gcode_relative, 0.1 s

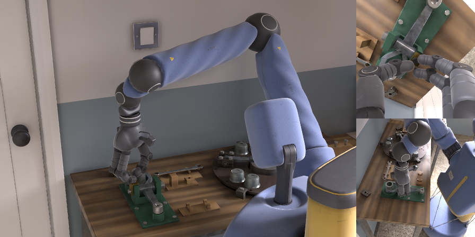R 557 36 84, 0 0 -100, -11 99 0, 1, tips 0 -15 159, 15 13 161, -15 6 158. Camera -588 951 877, 67 -64 -38, -70 -72 -1

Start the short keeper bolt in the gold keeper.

G91 G1 X0.6 Y-1.8 Z-0.5 A0.0 B0.0 C-10.3 S0.0
M100 (thumb) 0.0 1.2 -0.8
